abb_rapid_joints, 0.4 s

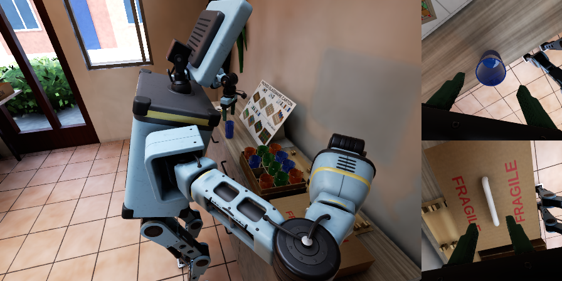R joints 110 67 -84 111 93 -97 -42, 437 -353 165, 0 1 -100, -100 7 0, 45. L joints 124 75 -101 130 -85 90 6, 355 334 145, 0 0 -100, -74 -67 0, 82. Torso joints 468. Base. Camera 20 -683 689, 18 81 -56, 97 -23 -3
T_ROB_R: MoveAbsJ [109.8,66.9,-83.5,111.2,93.5,-96.6,-41.7], vmax, fine, tool0;
T_ROB_R: g_MoveTo 44.6;
T_ROB_L: MoveAbsJ [123.7,75.4,-101.5,129.9,-84.8,89.9,6.3], vmax, fine, tool0;
T_ROB_L: g_MoveTo 82.1;
Set_torso [467.7];
Set_base [0.0,0.0,0.0];

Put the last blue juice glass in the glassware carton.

T_ROB_R: MoveAbsJ [110.1,67.1,-83.3,111.3,93.6,-96.8,-41.7], vmax, fine, tool0;
T_ROB_L: MoveAbsJ [120.1,74.6,-105.4,129.3,-90.3,84.6,6.4], vmax, fine, tool0;
Set_torso [466.4];
Set_base [0.0,0.2,0.0];
